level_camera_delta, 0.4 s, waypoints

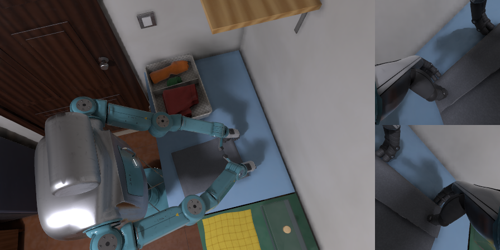R 210 1224 224, -9 100 -3, 94 10 32, 38, tips 15 20 124, 21 73 126, 4 73 125. L 148 1224 392, -10 99 -3, -94 -11 -32, 38, tips 15 -20 124, 21 -73 125, 4 -73 125. Base. Camera 2044, -7 93 37, 100 7 0

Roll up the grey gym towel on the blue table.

R500502500500500500499t500500500i500500500m499500500 L499502500500500500501i500500500m500499501 B500500500
